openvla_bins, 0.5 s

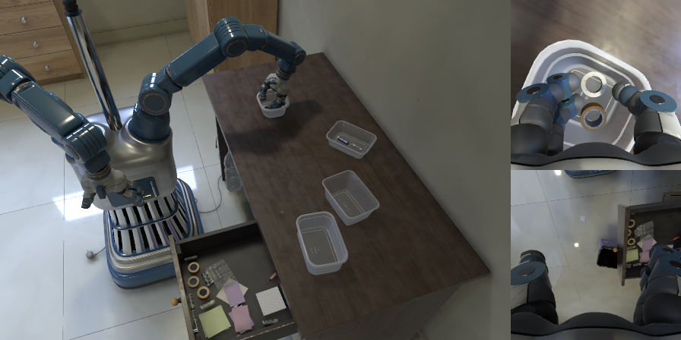R -382 79 1054, 1 65 76, 99 -11 9, 115, tips 0 -72 116, 15 70 117, -15 70 117. L 57 -284 1610, -41 73 55, -68 -65 35, 34, tips 0 30 116, 15 -27 117, -15 -26 117. Camera 1825, -1 -65 -76

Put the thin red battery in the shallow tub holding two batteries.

128 128 128 128 128 128 255 128 128 128 128 128 128 128 128 128 129 96 90 128 128 128 79 128 128 128 128 126 128 128 127 128
